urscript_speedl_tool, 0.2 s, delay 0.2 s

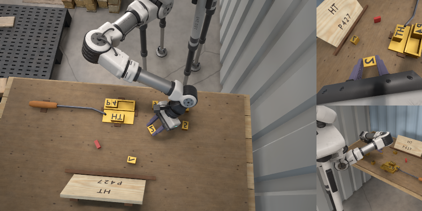R -20 1004 271, -59 73 -35, -50 1 87, 36. Base. Camera 1878, 0 94 35, 100 0 0

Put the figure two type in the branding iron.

speedl(in_tool([0.101, 0.239, 0.094, -0.59, 0.01, 0.64]), a=5)
rq_move(196)
set_base([0.000, 0.000, 0.00])
